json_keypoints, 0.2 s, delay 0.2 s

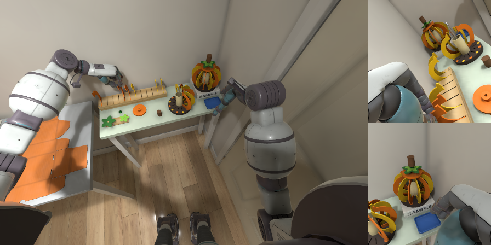R 537 -196 211, 12 46 -88, 88 -46 -12, 119, tips 21 -14 152, 30 130 154, 6 130 155. L 746 321 141, 18 -11 -98, -38 91 -17, 0, tips 21 -49 153, 25 -67 155, 9 -54 90. Base. Camera 115 -4 758, 51 -3 -86, -6 -100 0
{"right": {"points": [522.4, -251.0, 316.9, 476.2, -163.6, 219.7, 598.2, -228.0, 203.1], "thumb": [21.3, -13.6, 151.9], "index": [29.9, 129.6, 153.6], "middle": [5.7, 130.3, 154.5]}, "left": {"points": [724.7, 333.4, 258.4, 742.7, 329.7, 139.4, 750.2, 311.5, 142.8], "thumb": [21.2, -48.7, 153.0], "index": [24.8, -66.6, 154.6], "middle": [8.7, -54.4, 90.3]}, "base": [0.0, 0.0, 0.000]}

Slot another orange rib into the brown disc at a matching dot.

{"right": {"points": [522.3, -251.1, 316.9, 476.1, -163.7, 219.7, 598.1, -228.1, 203.1]}, "left": {"points": [724.5, 333.9, 285.6, 742.5, 330.4, 166.6, 750.2, 311.6, 170.1], "thumb": [23.2, -66.2, 146.8], "index": [27.6, -50.7, 147.9], "middle": [8.7, -54.5, 84.0]}, "base": [0.1, 0.1, 0.000]}
